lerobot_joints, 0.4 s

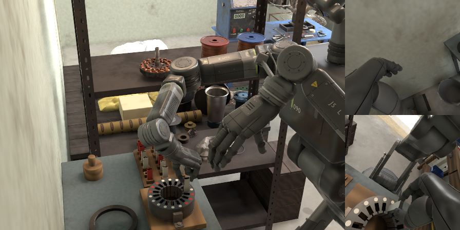R joints 81 21 -93 76 115 -100 -118, 403 -92 112, 1 -1 -100, -99 10 -1, 5, tips 16 33 123, 16 60 125, 6 45 63, -10 43 56, -22 42 51. L joints 105 56 -63 114 81 -102 54, 424 241 431, 0 0 -100, -100 0 0, 96, tips 15 12 123, 21 -106 124, 4 -106 125, -13 -107 122, -28 -104 102. Torso joints 353. Camera 806 901 964, -29 -81 -50, -94 34 0
{"right_j1.pos": 81.1, "right_j2.pos": 21.3, "right_j3.pos": -93.2, "right_j4.pos": 76.1, "right_j5.pos": 115.0, "right_j6.pos": -99.6, "right_j7.pos": -118.1, "right_grip.pos": 5, "right_thumb_x.pos": 15.7, "right_thumb_y.pos": 32.6, "right_thumb_z.pos": 123.5, "right_index_x.pos": 15.6, "right_index_y.pos": 60.3, "right_index_z.pos": 124.9, "right_middle_x.pos": 6.4, "right_middle_y.pos": 45.0, "right_middle_z.pos": 62.9, "right_ring_x.pos": -9.9, "right_ring_y.pos": 43.1, "right_ring_z.pos": 55.9, "right_little_x.pos": -21.6, "right_little_y.pos": 41.6, "right_little_z.pos": 50.7, "left_j1.pos": 104.9, "left_j2.pos": 55.6, "left_j3.pos": -63.1, "left_j4.pos": 113.9, "left_j5.pos": 81.5, "left_j6.pos": -102.3, "left_j7.pos": 54.4, "left_grip.pos": 100, "left_thumb_x.pos": 15.1, "left_thumb_y.pos": 12.0, "left_thumb_z.pos": 123.1, "left_index_x.pos": 21.1, "left_index_y.pos": -105.7, "left_index_z.pos": 124.2, "left_middle_x.pos": 4.0, "left_middle_y.pos": -106.2, "left_middle_z.pos": 125.3, "left_ring_x.pos": -12.5, "left_ring_y.pos": -106.9, "left_ring_z.pos": 121.6, "left_little_x.pos": -28.1, "left_little_y.pos": -104.4, "left_little_z.pos": 102.2, "t1.pos": 353.5}

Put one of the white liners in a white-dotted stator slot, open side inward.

{"right_j1.pos": 79.3, "right_j2.pos": 20.6, "right_j3.pos": -95.3, "right_j4.pos": 74.4, "right_j5.pos": 113.8, "right_j6.pos": -97.2, "right_j7.pos": -120.1, "right_grip.pos": 0, "right_thumb_x.pos": 15.7, "right_thumb_y.pos": 38.6, "right_thumb_z.pos": 121.5, "right_index_x.pos": 16.6, "right_index_y.pos": 54.3, "right_index_z.pos": 122.9, "right_middle_x.pos": 6.4, "right_middle_y.pos": 45.1, "right_middle_z.pos": 62.9, "right_ring_x.pos": -10.0, "right_ring_y.pos": 43.4, "right_ring_z.pos": 55.7, "right_little_x.pos": -21.0, "right_little_y.pos": 40.8, "right_little_z.pos": 51.4, "left_j1.pos": 104.9, "left_j2.pos": 55.5, "left_j3.pos": -63.1, "left_j4.pos": 113.8, "left_j5.pos": 81.5, "left_j6.pos": -102.3, "left_j7.pos": 54.4, "left_grip.pos": 100, "left_thumb_x.pos": 15.1, "left_thumb_y.pos": 12.0, "left_thumb_z.pos": 123.1, "left_index_x.pos": 21.1, "left_index_y.pos": -105.7, "left_index_z.pos": 124.2, "left_middle_x.pos": 4.0, "left_middle_y.pos": -106.2, "left_middle_z.pos": 125.3, "left_ring_x.pos": -12.5, "left_ring_y.pos": -106.9, "left_ring_z.pos": 121.6, "left_little_x.pos": -28.1, "left_little_y.pos": -104.4, "left_little_z.pos": 102.2, "t1.pos": 353.4}
